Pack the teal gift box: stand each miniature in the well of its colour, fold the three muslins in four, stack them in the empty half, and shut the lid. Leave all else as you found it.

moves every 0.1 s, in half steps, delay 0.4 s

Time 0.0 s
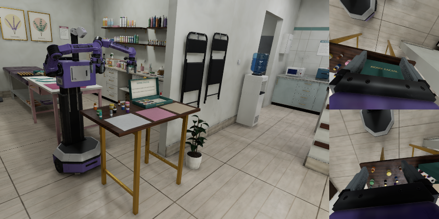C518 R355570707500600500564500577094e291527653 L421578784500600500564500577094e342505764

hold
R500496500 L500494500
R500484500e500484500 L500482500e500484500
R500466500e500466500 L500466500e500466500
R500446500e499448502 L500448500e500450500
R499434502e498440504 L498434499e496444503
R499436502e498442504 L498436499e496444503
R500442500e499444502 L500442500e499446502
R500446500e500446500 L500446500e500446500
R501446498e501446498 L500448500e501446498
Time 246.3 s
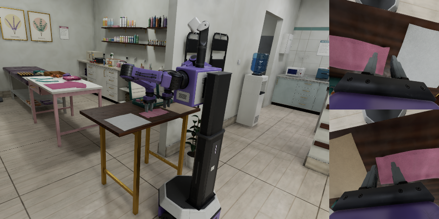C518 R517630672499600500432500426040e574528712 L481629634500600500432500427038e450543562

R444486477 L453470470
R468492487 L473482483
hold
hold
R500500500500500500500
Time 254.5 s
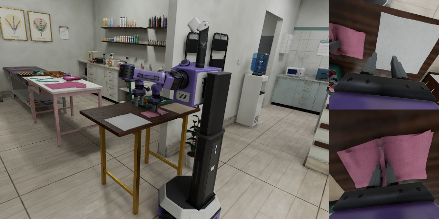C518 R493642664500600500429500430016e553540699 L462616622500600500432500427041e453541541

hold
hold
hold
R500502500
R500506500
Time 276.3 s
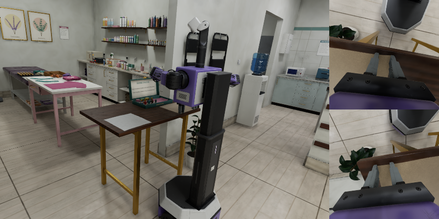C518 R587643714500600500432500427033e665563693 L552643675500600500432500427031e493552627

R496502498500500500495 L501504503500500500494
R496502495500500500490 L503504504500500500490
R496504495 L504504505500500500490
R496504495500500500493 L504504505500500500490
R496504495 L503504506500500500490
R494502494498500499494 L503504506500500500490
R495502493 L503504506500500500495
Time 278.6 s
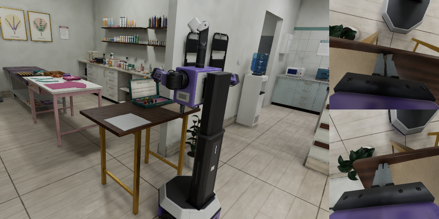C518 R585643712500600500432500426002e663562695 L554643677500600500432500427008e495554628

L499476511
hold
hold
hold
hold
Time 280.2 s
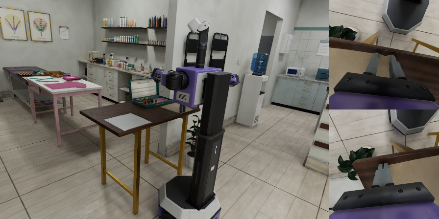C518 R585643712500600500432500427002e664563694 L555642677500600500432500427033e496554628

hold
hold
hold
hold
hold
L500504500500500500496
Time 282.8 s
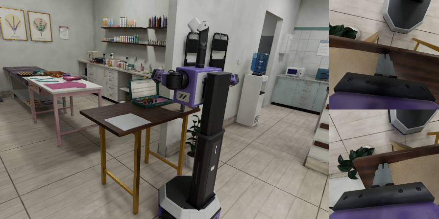C518 R584641713500600500432500427002e663562695 L554641680500600500432500427002e496556628

R462434525 L459434526
R462432525 L459432526
R462430520 L461432522e482470488
R463430519 L460430519e482472488
R464428512 L463430514e483472489
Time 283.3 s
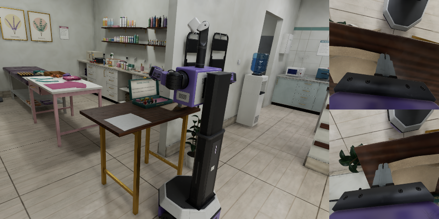C518 R577629717500600500432500426002e659560701 L547629684500600501432500427002e492551626

R466428504 L464428508e482466486
R470428497 L469428499e482462483
R472428492 L472428492e479460480
R475430487 L475428487e481462481
R477430483 L477430483
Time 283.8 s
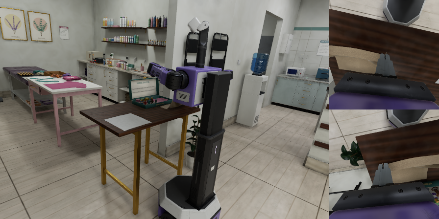C518 R569615721500600500432500426002e653554707 L539615688500600501432500427002e488544624

R479430480 L476430481
R478430477 L478430477
R478434473 L478432473e480462473
R479438468 L479436466e476466469
R478448461 L478446461
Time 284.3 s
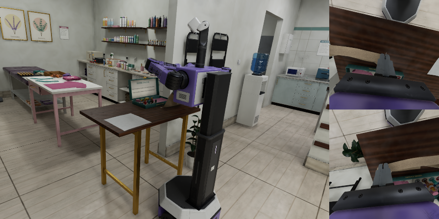C518 R564600719500600500432500427002e648549710 L534600686500600501432500427002e484536620

R476454455 L478454456
R477464449 L476464451
R478470447 L478470447
R480476448 L478474447e468484458
R482478454 L480478453
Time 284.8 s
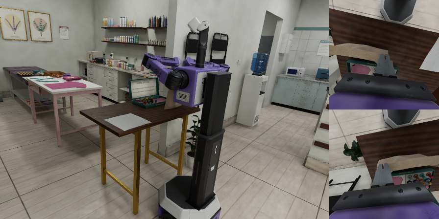C518 R560587713500600500432500427002e643543713 L529587680500600501432501427002e479528614

R486482463 L484482462
R487486473 L488488471
hold
R498498492 L498496492
hold
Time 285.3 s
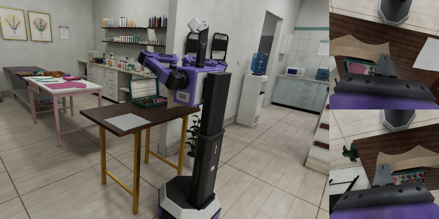C518 R555581702500600500432500426002e638537714 L525581670500600501432501427002e473523605

hold
hold
hold
hold
hold
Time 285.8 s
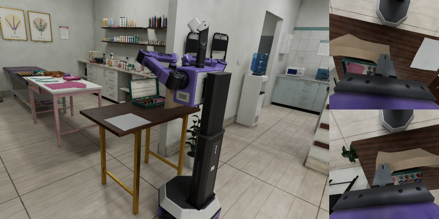C518 R554580700500600500432500427002e636535715 L524580667500600500432500427002e471522602

hold
hold
hold
hold
hold
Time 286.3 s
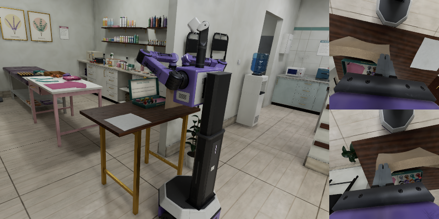C518 R554580700500600500432500427002e636535715 L524580667500600500432500427002e471522602

hold
hold
hold
hold
L500502500
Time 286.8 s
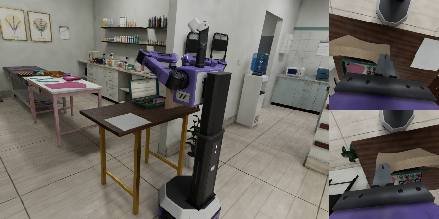C518 R554580700500600500432500427002e636535715 L524580667500600500432500427002e471522602

R501506498 L501508498
R505514496 L505516496
R508528493 L508526493
R509538491 L509536491e494518506
R506546492 L508546493e490526506
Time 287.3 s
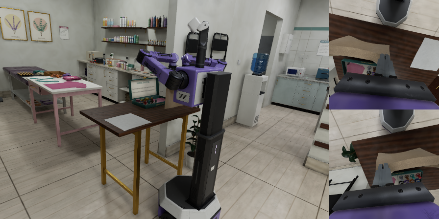C518 R554580700500600500432500427002e636535715 L524580667500600500432500427002e471522602

R501548498 L501550498e491530509
R488544510 L488544510e493530510
R474536523 L475536521
R465530531 L466530529
R463528535 L463530535
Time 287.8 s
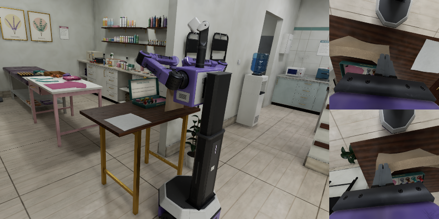C518 R556587698500600500432500427002e637537715 L525587666500600500432500427002e470524603

R464532533 L463532535
R467536532 L465538531e495534509
R468542530 L468542530e495538509
R469546529 L469546529e495540509
R470548527 L469548529500500500500e499536511
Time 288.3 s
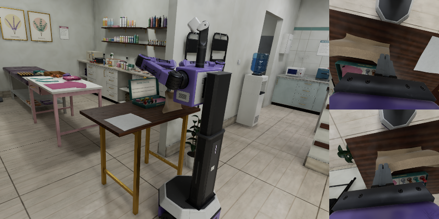C518 R550594703500600500432500427002e633537717 L520594671500600500432500427002e469530604

R470548527 L470548527e501534512
R470548527e469514511 L470550527e498536508
R470548527e468516510 L470548527e501534512
R470548527 L470548527e503534511
R470548527 L470548527e502536508
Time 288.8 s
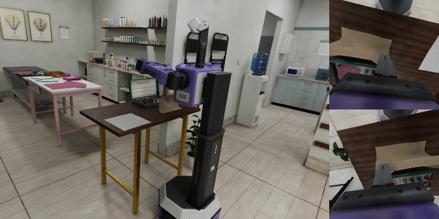C518 R544603709500600500432500427002e627537719 L513603677500600500432500427002e468537607

R470548527 L470548527
R471548528 L470550527
R472548526 L472550526
R476548523 L477548522
R487546511 L490546510
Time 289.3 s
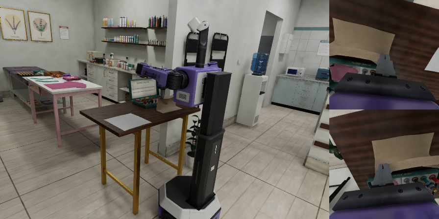C518 R537613715500600500432500427002e620540721 L507613683500600500432500427002e469544609

R501544498e492508502 L501542498e500528500
R514538487e506516501 L514538487
R522534480e513518500 L519534481
R525534479e518520501 L523534478
R523532478 L524534477
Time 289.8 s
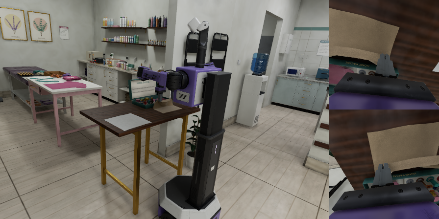C518 R533623719500600500432500426002e613542723 L502623687500600500432500427002e470550611

R524532477 L524532477
R524530477 L524530477
R525526475 L524526477
R524524477 L526524477
R526522477 L526522477
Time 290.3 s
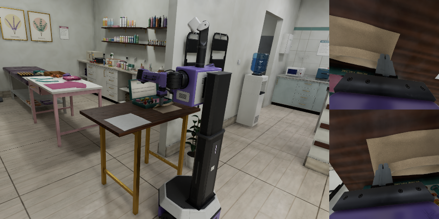C518 R537631716500600500432500426002e615545723 L506631683500600500432500427002e470555611

R526522477 L524522477e497512496
R522520480 L522518480
R516514483 L518514483
R510508490 L510508490
hold
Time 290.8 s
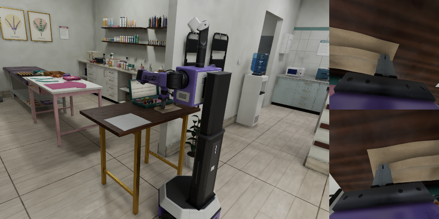C518 R542636711500600500432500427002e618547722 L511636679500600500432500427002e470556610

L501502498
hold
hold
R505504496500502500500 L504504497500502500500
R511506492500504500500 L506506497
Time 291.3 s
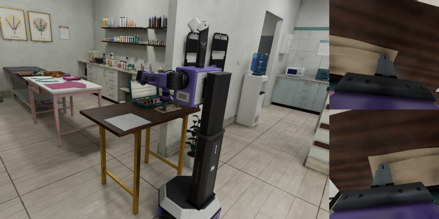C518 R545639708500600500432500427002e620549722 L514639676500600500432500427002e469557610

R516510488500506500500 L511510492500504500500
R518512487500506500500 L513512493500506500500
R518514487500506500500 L514514491500508500500
R518514487500506500500 L513516493
R515514490 L510514494500504500500
R510512494 L507512495
R505508496
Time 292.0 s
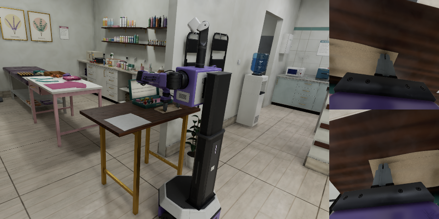C518 R547640707500600500430500428002e621549722 L516640675500600500431500428002e470558610

R503504499500500500511 L499504497500500500511
R504502502 L496502495
R506500506500500500508 L492500494500500500507e493506492
R508500506 L490500493
R508500506500500500507 L492500494500500500507
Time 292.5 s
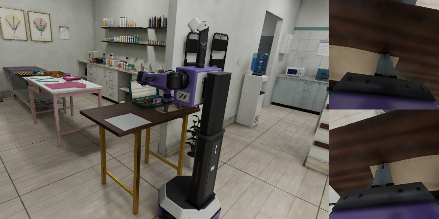C518 R549643705500600500428500430002e623550722 L518643674500600500429500430002e470559611

R508500506 L493500492
R507500508500500500507 L495500493500500500507
R507500508 L493500492
R506500506 L492500494
R504500505
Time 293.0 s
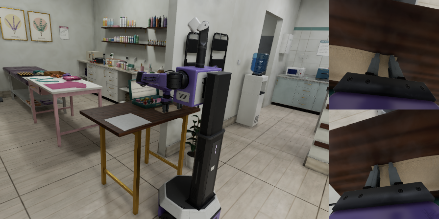C518 R551643706500600500428500430027e624550721 L516643673500600500429500430028e469560609

R502498501 L496498498
R499486502 L498486499
R499470502500500500506 L497470501500500500506
R496448503 L496446503e495472497
R493432501500500500510e517488493 L493430501500500500503e491462491
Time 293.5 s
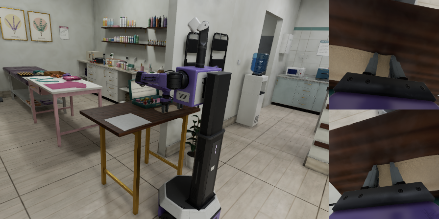C518 R552643707500600500428500430034e626550721 L515643672500600500429500430035e468559608

R478426495 L481420492e479458480
R460430485500500500513 L463422480e472454463
R435444474 L442428464e461456445
R413458463 L424438450500500500505e452462424
R403468457 L418446442e452466415
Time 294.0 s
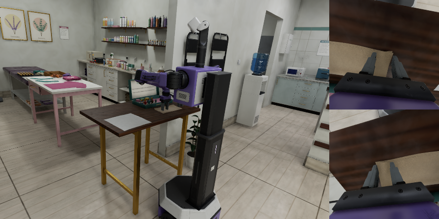C518 R551636708500600500428500430034e628548720 L514636672500600500428500430044e467555607

R406474456500500500503 L420452441e456474413
R424482464 L435462452
R444486472 L452470463
R470492484 L473484479
hold
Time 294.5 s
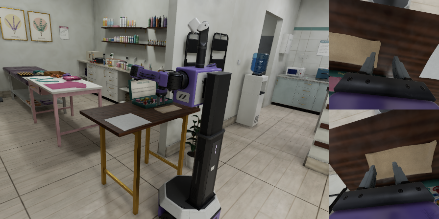C518 R539625703500600500428500430047e616543722 L503621665500600501428501430049e459547595

hold
hold
R496514503
R493528505
R485552510500502500500
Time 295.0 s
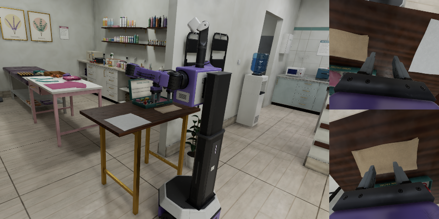C518 R527622697500600500428500430050e603540722 L494616658500600501428501430049e454544585

R482568513e474534502
R484574512500504500500
R489570508
R495560504
R497552501
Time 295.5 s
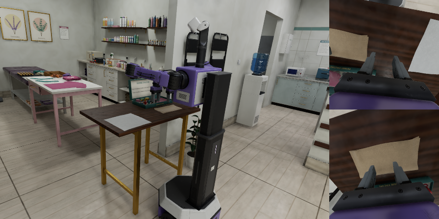C518 R526626698500600500428500430050e601541723 L494616657500600500428500430049e455544585

R500538500
R500526500
R500518500
R500512500
R500508500
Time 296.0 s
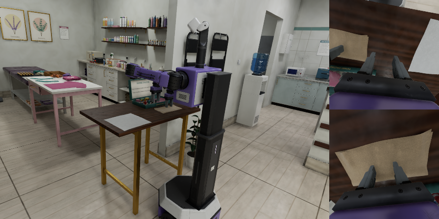C518 R524639700500600500427500432050e596548723 L494616658500600500428500430049e455544585

R500506500500500500497
hold
L499500502
R500506500500500500496
R500504500500500500508
